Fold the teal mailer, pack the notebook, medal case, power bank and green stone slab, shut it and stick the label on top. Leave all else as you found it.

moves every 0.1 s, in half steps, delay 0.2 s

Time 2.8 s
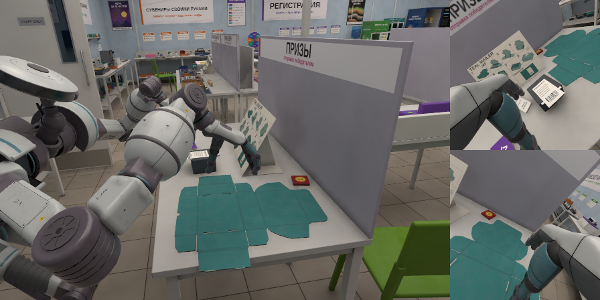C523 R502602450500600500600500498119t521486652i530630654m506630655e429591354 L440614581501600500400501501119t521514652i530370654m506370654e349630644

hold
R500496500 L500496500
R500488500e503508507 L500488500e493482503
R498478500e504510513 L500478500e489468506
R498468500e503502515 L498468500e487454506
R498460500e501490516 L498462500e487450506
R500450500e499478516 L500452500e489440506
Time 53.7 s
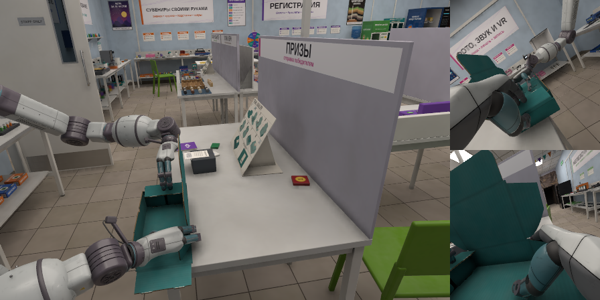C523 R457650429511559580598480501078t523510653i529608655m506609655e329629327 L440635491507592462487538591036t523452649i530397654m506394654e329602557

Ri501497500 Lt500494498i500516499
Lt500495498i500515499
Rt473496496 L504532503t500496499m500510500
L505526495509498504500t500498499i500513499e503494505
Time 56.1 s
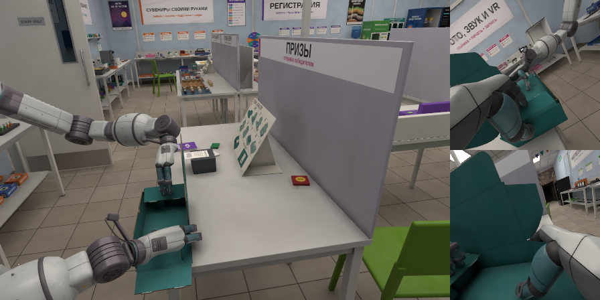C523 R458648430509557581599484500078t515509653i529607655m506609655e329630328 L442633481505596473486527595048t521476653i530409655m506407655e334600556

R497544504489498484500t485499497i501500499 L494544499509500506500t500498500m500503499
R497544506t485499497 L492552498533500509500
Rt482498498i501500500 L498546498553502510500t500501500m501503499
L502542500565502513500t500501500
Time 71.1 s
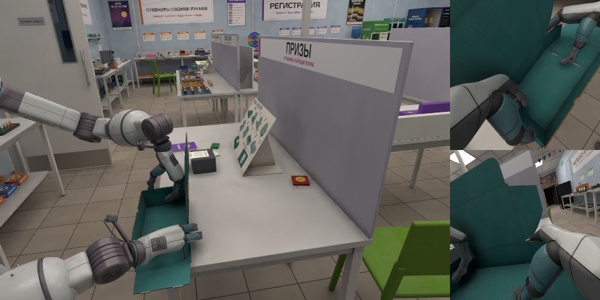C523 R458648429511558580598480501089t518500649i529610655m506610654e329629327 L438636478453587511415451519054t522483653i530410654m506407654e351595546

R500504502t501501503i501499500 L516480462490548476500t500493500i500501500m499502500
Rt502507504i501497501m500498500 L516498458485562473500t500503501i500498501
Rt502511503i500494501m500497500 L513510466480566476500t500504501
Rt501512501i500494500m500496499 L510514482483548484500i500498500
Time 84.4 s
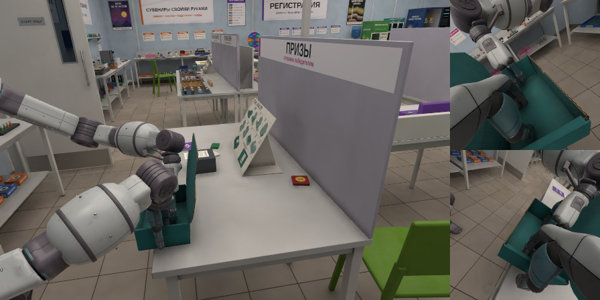C523 R445648426503598481485519597047t521524653i530592654m506592655e372607337 L446648466499600500484500599048t522476653i530408654m506407655e347600544

Rt500502500i500500501m500501499
Rt501512501i500501500
Rt503522497i500500499m500501500 Lt499500500
Rt504527493i500501500m500493502
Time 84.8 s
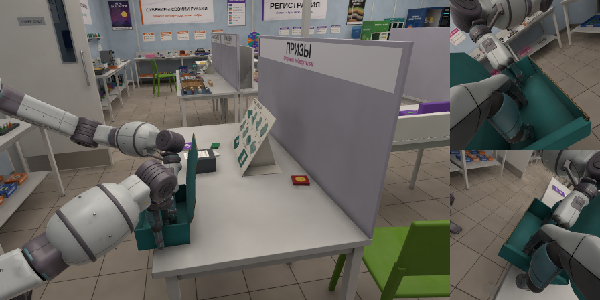C523 R445648426503598481485520597046t521525653i530591655m506592655e372607337 L446648466499600500484500599049t522477653i530408654m506407655e347600544

Rt504526491i500492501m500487496
Rt504525489i501493501m500487496
Rt503525488i501495500 Lt499499500
hold
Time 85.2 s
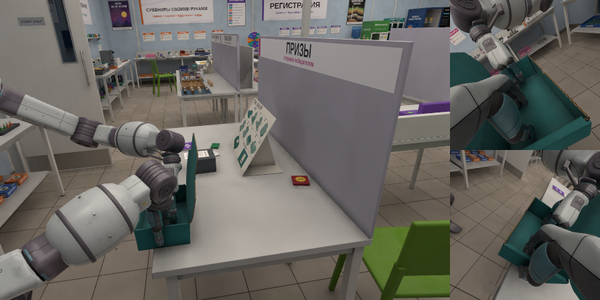C523 R445648425503598481485519597026t524544651i530591656m506590655e372607336 L446648466499600500484500599049t522477653i530408654m506408654e347600544

Li499500500
hold
Ri500496500
R501500506 Lt499498500
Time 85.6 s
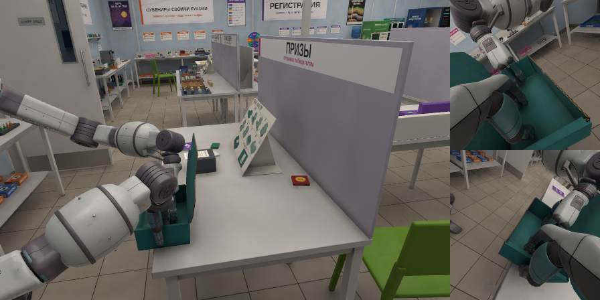C523 R445648425503598481485519597022t524547650i531590656m506589654e372607336 L446648466499600500484500599049t521477653i530408654m506408654e347600544

hold
hold
Li500499501
Li501499501
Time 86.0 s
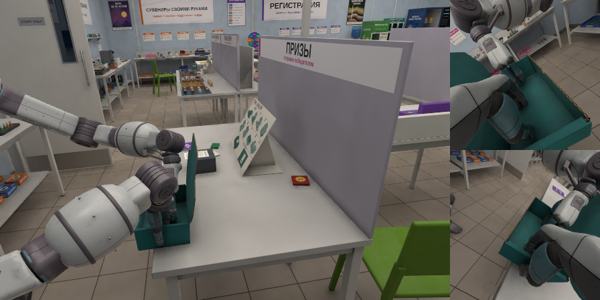C523 R445648425503598481485519597021t524548649i531590656m506589654e372607336 L446648466499600500484500599049t521477653i529408654m506408654e347600544

hold
R500500508496500499500
R502498509488500498500 Lt499498500
R502498511478500498500
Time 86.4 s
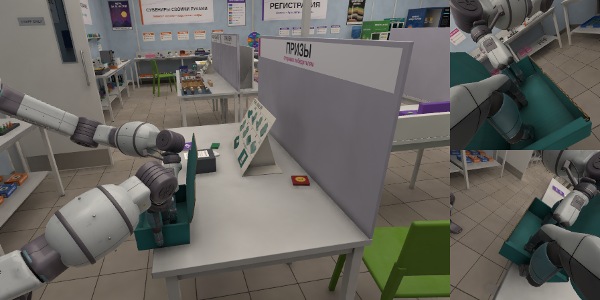C523 R445648425503598481485519597021t524548649i531589656m506589654e372607336 L446648466499600499484501599049t521477653i530408655m506408655e347600544

R502498513472500497500 Lt499497500
R500496512473502495500 Li501499500
R500496510476502495500 Lm499498501
R500496508484502497500
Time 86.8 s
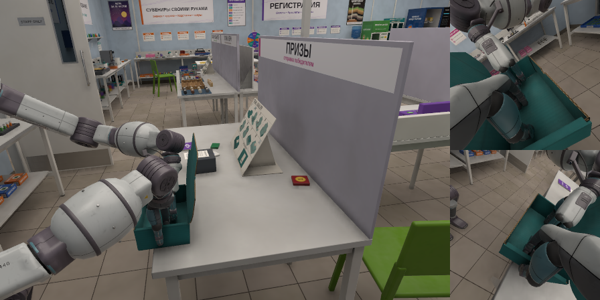C523 R445648425505595471484530594021t525547650i531589656m506588653e375605339 L446648466499600499484501599049t521477653i530408655m506407655e347600544

Li500499500
hold
R503498507496500501500
hold
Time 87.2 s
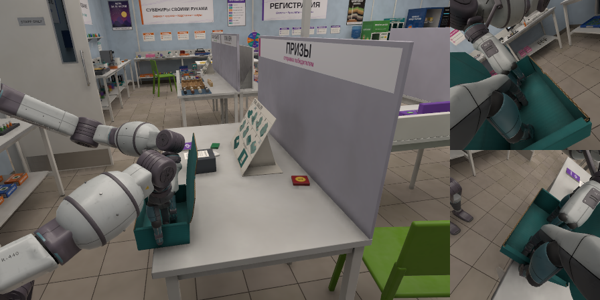C523 R445648425507592462485539591019t525547650i531587656m506586653e377603341 L446648466499600499484501599049t521477653i530408655m506408655e347600544

Lm500498501
hold
hold
R501496504
R502492500
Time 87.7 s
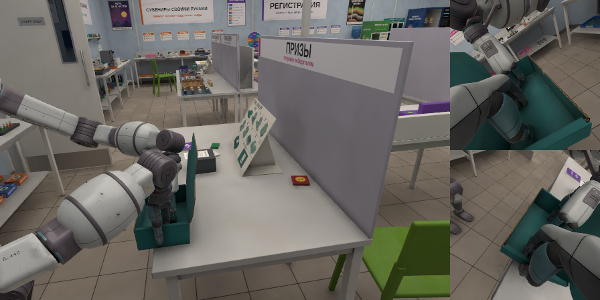C523 R445648425506592461485539591019t525548649i531587656m506586653e378603341 L446648466499600499484500599049t521477653i530408655m506408654e347600544

R502490498 Lt500496500
R502490498
hold
R503494505
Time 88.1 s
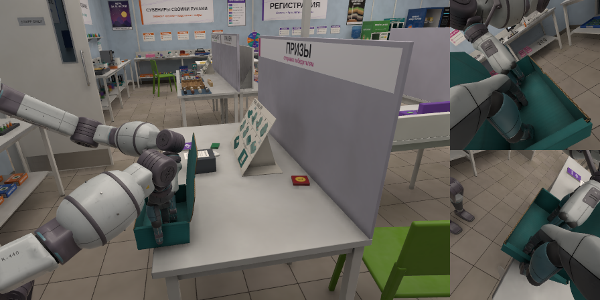C523 R445647424506592461485540590014t525553648i531588656m506586653e378603340 L446648466499600499484501599049t521477654i530408655m506408654e347600544

Lt500496499i500498500
hold
hold
hold
R501496504
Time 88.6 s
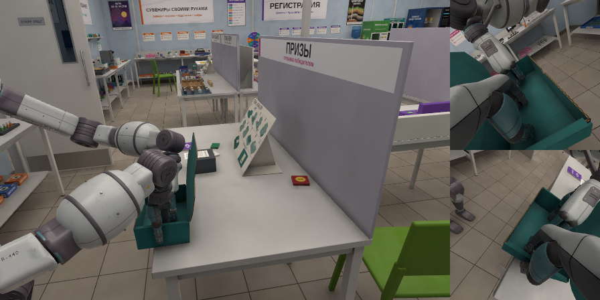C523 R446647423506591460485541590011t525555647i531588656m506585653e378603340 L446648466499600498485501599047t521475653i530408654m506408654e347600544

R502498502 Lt500498500
R502502500
R502506502 Li499498501m500498502
R502506502 Lt500499500
Lm500498502
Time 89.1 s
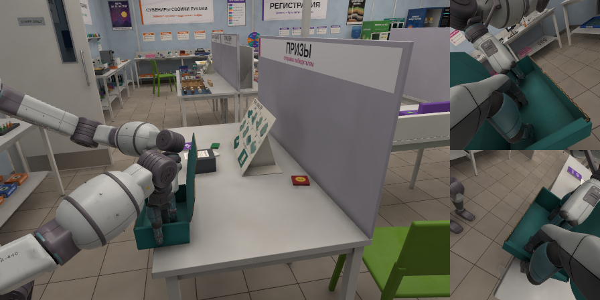C523 R446647423506592460485540590010t525556646i531587656m506585653e378603340 L446648466499600499485501599047t521475653i530408654m506408654e347600544

R502502502
Lt500500501i500499500
hold
hold
Lt500501500
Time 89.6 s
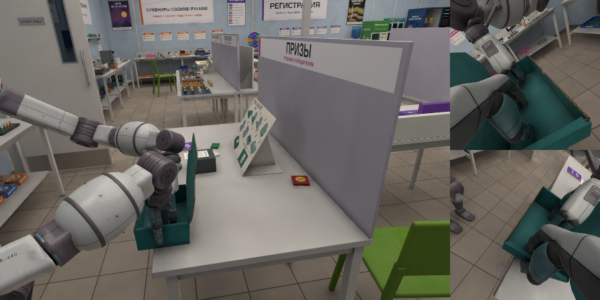C523 R446648423506592461485540590010t525555646i531587656m506585653e377603340 L446648466499600499485501599047t521475653i529407655m506408655e347600544

Rt501507496m500497499 Li500501500m500497501
Rt500501500i500501500m500499500
R504500501t500499500m500501500 Lt500501500
R504498499498502500500 Lt500502500
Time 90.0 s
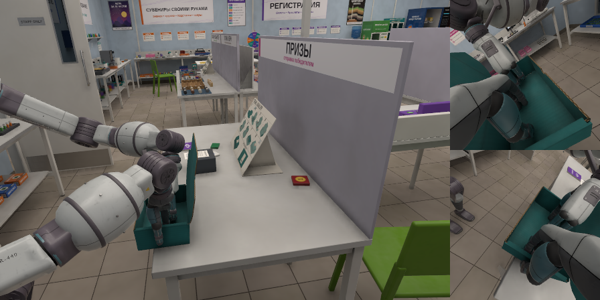C523 R445648423506592461485540590011t525555647i531587656m506585653e377603340 L446648466499600500484500599047t521475653i530407655m506408655e347600544

R505498497500504500500t500500499i500502500m500501500
R503498496t500499500i500502500m500501500
R503498494502504500500t500494501i500505500m500505500 Li501501500
R503498494t498480504i500505499m500510500 Lm500496501
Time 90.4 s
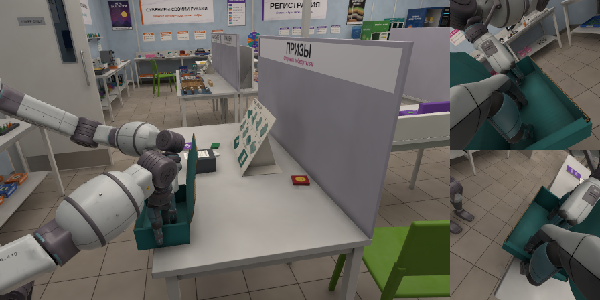C523 R446647423506592460486540591015t525553647i531589656m506588653e378603340 L446648466499600499484501599047t521475653i530407655m506408655e347600544

R503494496500512500500t497476505i499505499m500512500 Lt500502501i501502500
R500486502500526500500t498480504i499501499m500508500 Lt500503501
R499480506498542500500t499488503i499499500m500501501
R496476507496550501500t499494501m500497501
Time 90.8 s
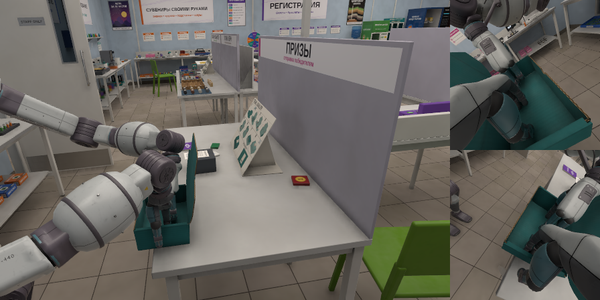C523 R446646422503592461492540591044t522533651i530595655m506600654e377603339 L446648466499600499484500599047t521475653i530407655m506408654e347600544

R496474511494554501500t499497501i500499500m500496501 Li500502499
R497476514491554502500t500498500m500497500
R497478516489554504500m500497500
R499480514489554506500m500497500 Lt500504500i499499500
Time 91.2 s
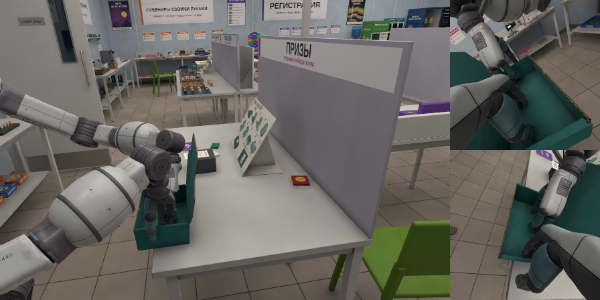C523 R444640424487590459527543586051t521524653i530593655m506597655e376605341 L446648466499600500484500599046t521475653i530409654m506408654e348599544

R500484512491556504500m500497500
R502490511495556503500 Li500498501
R502494509498556502500m500497499
R500496508498556502500m500496499 Lt500505501
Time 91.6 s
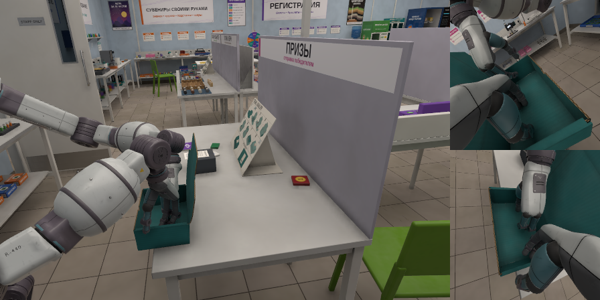C523 R442636427468587463556549567051t522523653i530593655m506596655e377606346 L446648466499600500484500599047t521475653i530409654m506407654e347600544

R501502506498546500500
R502512500501528496500m500495499
R503516496503512494500
Lt500506501i500498500
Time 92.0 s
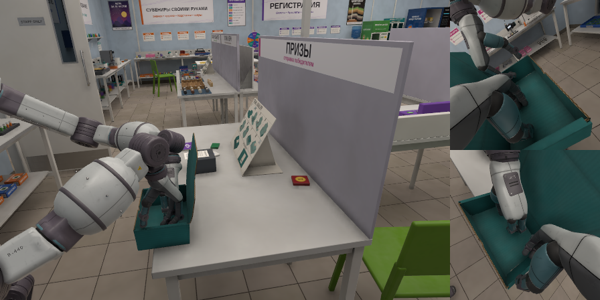C523 R442636428459587474573549547051t522523653i530593655m506595655e375609349 L446648466499600499484500599047t521475653i530409655m506407654e347600544

Rm499497500
Lt500507501m499497502
hold
hold
R501514494 Lt500507501
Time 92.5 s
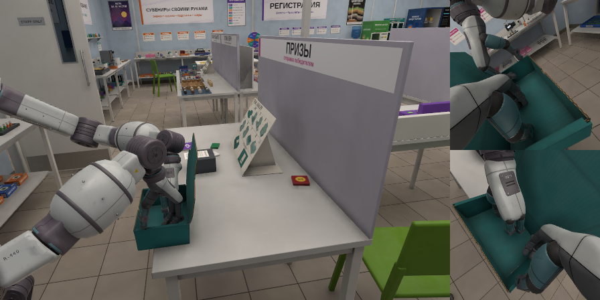C523 R442637429460589477576546546050t522523653i530593655m506593654e373610348 L446648466499600500485500599048t521475653i530407654m506408654e348599544

R501522494498498500500m498498500
R501530496t500500501 Li500501500
R501534494
R499532494t500503501m499501501 Lt500507501
R500530492t500506500m499502501 Lm500497501
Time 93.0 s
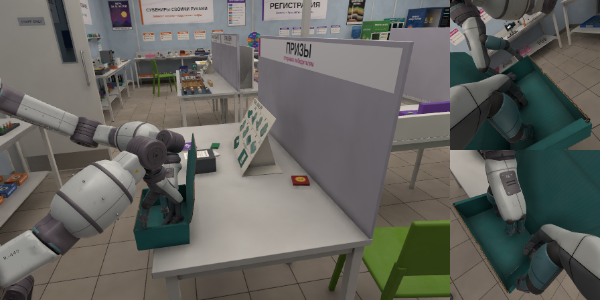C523 R442638429460588476575547546051t521520653i530593655m506591654e373610348 L446648466499600500485500599048t521476653i530407654m505408655e347599544

Rt500504500i500499500m500502501 Lm501497501
R498528491t501507499i500497499m500501500 Lt501506500
Rt501510499i500495499m501500500
Rt501511499m500499500
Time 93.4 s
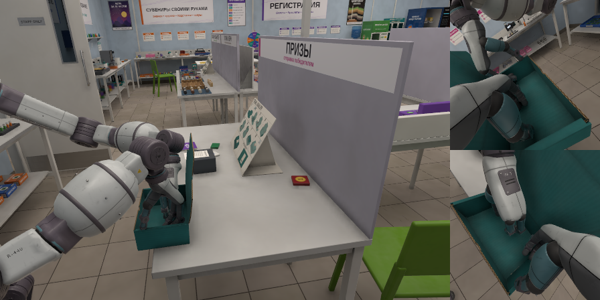C523 R442638429459588475575548546054t521518654i530593655m505591654e374610349 L446648466499600500484500599049t521477654i530408654m505407655e348599544

Rt501512499i500497500
R497514493
R496492497 L500520502t500505501
R497462495508490491500t500509499i500501500
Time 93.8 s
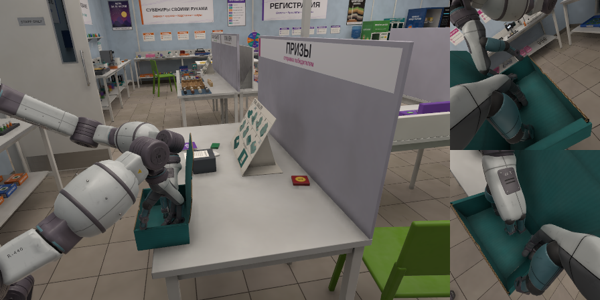C523 R442638429459587475575549545051t522518653i530588654m506591654e374610349 L446648466499600500484500599049t521477653i530408654m506408654e347600544

R497430493516472481500t500505500i500502500m500498499 L497518504
R498416489519460475500t499496501i500505501m500501500 L509518506t500504501
R496420489521456474500i500505501 L529518508i500499500
R498446491516466483500 L539518508
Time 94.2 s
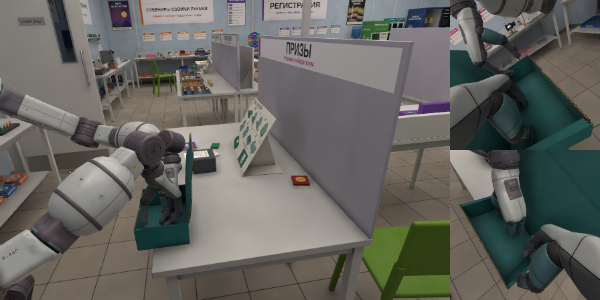C523 R442629428469592476572539557043t522527652i530589654m506591654e374608343 L446648466499600500485500599049t522477653i530408654m506408654e348599544

Ri500501500 Lt496502500
Lt495501499m499498501
Lt494499499
R502502502
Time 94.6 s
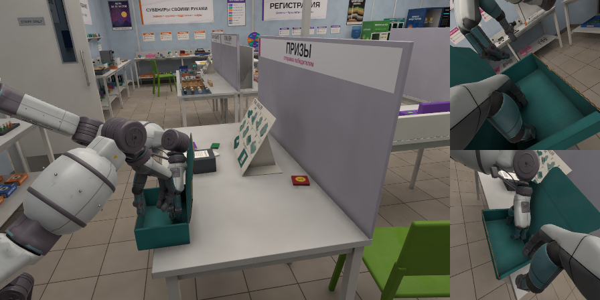C523 R442619426483596480564526572050t521523653i530593655m506593655e373607338 L451648467499600500484500599053t525480654i530407654m507407655e351598541

L501518504t495498500
Lt496498500
R504502501 L502502500500500500500t496497500m499500501
hold
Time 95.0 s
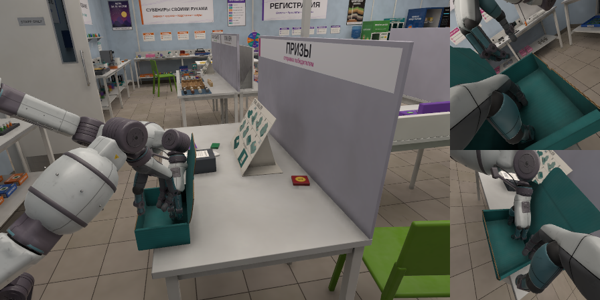C523 R442619427482596480564527572050t521523653i530593655m506593655e373607338 L451648467499600499484500599052t522479653i530407654m506406654e351598541

Lt499498500
Lt502499500m500501500
L500504500t503500500
Lm501501500
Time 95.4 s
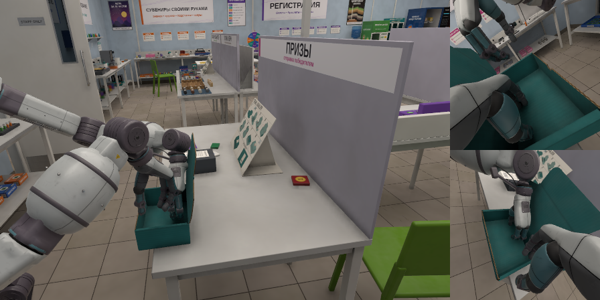C523 R442619427482596480564527572050t521523653i530593655m506593655e373607338 L452648467499600499485501599049t518476653i530407654m505406655e351598541

L515510505m501501500
R500504500502498498500 L537518511502500502500
L555520513m500501500
R502504498 L563520512
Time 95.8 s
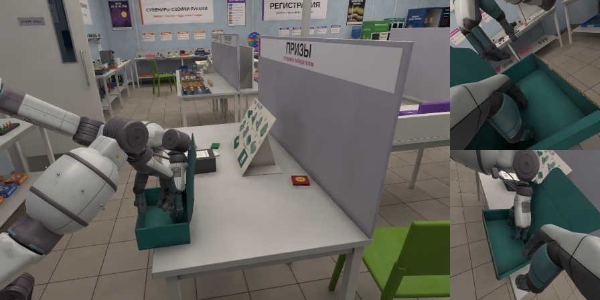C523 R442619427482596480564527572050t521523653i530593655m506593655e373607338 L454648467499600499485501599049t523476653i530407654m506408655e353598539

L565520513t496499500m499500500
L564520515i500501500
L547520511
Lt494499500m499499501
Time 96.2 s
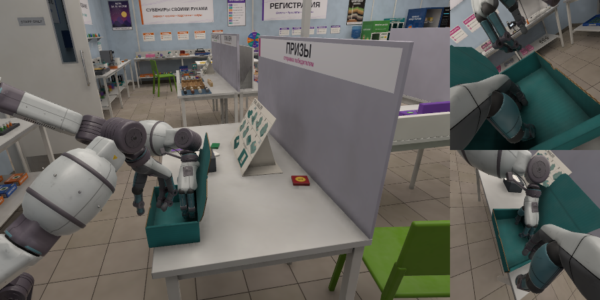C523 R442619427483597481563525573050t521523653i530593655m506593655e372607338 L465648469498600500485500599049t525477653i530407654m506409654e362593531

hold
L501520504t494499499m500498501
hold
hold
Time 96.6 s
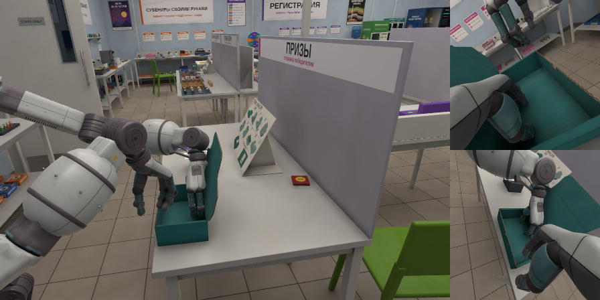C523 R442619427483597481563526573050t521523653i530593655m506593655e372607338 L469648470498600500484500599048t522476653i530408654m505409654e364592530

L500492502t497501500i499499501m500497501
L495460503t497505500i499495500m500492501
L487418502t501509500i500492500m500489500e495476536
L476392506t503511501i500490500m500491500
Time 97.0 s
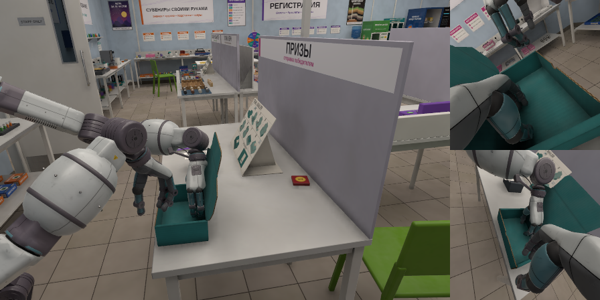C523 R442619427483597481563526573050t521523653i530593655m506593655e372607338 L469648470498600500485500599048t519476653i530407655m506408654e364592530

L468386508t503511501i500490500m500492500
L464396519500494502500t502511500i500490500m500492500
L461426552500472502500t501511500i500490500m500490500
L455460585500446502500t501511500i500490500m500489500
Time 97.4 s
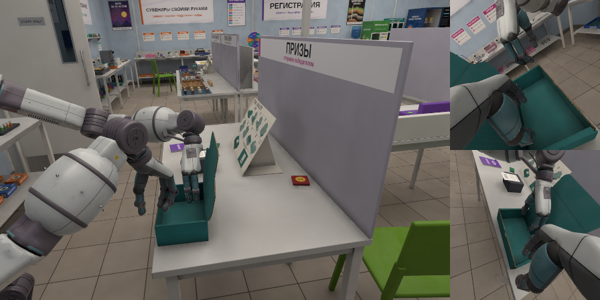C523 R442619427483597481563526573050t521523653i530593655m506593655e373607338 L465629471499600500485500599071t520488654i529396655m506396655e363588538

L448484610500432502500t500511500i500490500m500489500
L445486616500428500500t500510500i500489500m500490500e386500604
L445488616502430500500t500510499i500493500m500490499
L447490614502430500500t500508498i500494499m500491499
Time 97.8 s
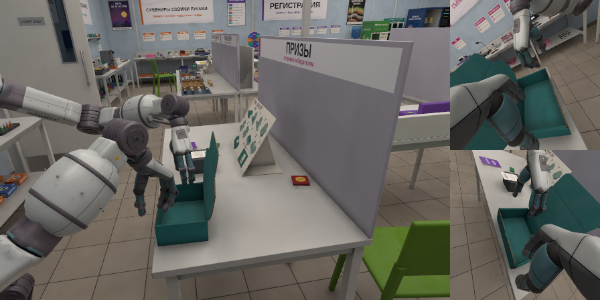C523 R442620427483597481563526573050t521523653i530593655m506593655e372607338 L456618485498600500455499589099t521502654i530383655m505382655e348588555

L447494614502430500500i500495499
L449494616502430500500
L451494617502428500500
L455496617502428500500
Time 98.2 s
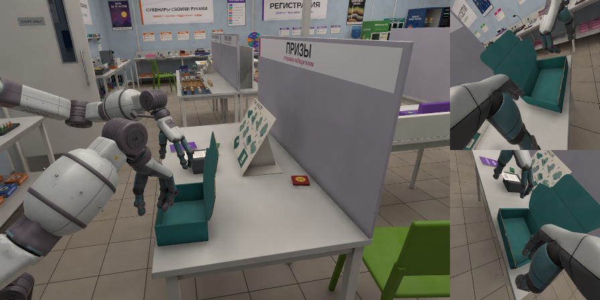C523 R442620427483597481563526573050t521523653i530593655m506593655e372607338 L446616509499600500418499557119t521513652i530372654m505371654e326585573

L462500619502428500500
L468502620502428500500
L474506621502428500500
L480510624504426503500e466486516
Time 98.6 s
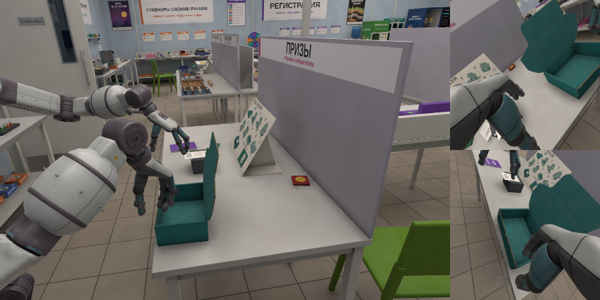C523 R442619427483597481563525573050t521523653i530593655m506593655e372607338 L436614533499600500401499510119t521514652i530372654m505370654e308581583

L486516626504426503500e482492509
L491518627504428503500
L498524624504428501500
L506524625504428501500
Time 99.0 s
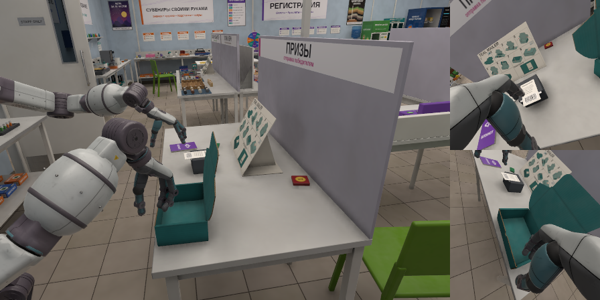C523 R442619427483597481563526573050t521523653i530593655m506593655e372607338 L432616557499600499408499460119t521514652i530372654m505370654e300578586

L510528624504430503500
L515530623504430503500e549520477
L515532621506430503500e558518473
L517530622506430501500e569516471
